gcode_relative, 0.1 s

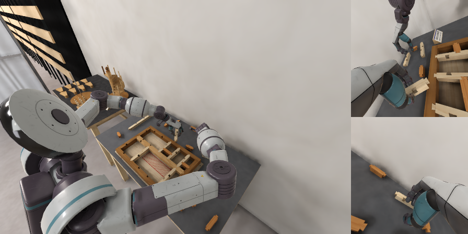R 892 -113 886, -1 0 -100, 100 7 -1, 33, tips 21 31 154, 34 85 155, 9 85 154. L 784 128 896, 4 3 -100, -63 78 0, 19, tips 21 -39 153, 33 -78 155, 9 -79 154. Base. Camera 135 -567 1848, 53 57 -63, 69 -72 -6

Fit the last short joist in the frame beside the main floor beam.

T1 G91 G1 X19.6 Y-0.4 Z-7.4 A0.0 B0.0 C0.2 S33.5
T2 G91 G1 X-12.8 Y11.4 Z0.3 A0.1 B-0.4 C-4.1 S4.1
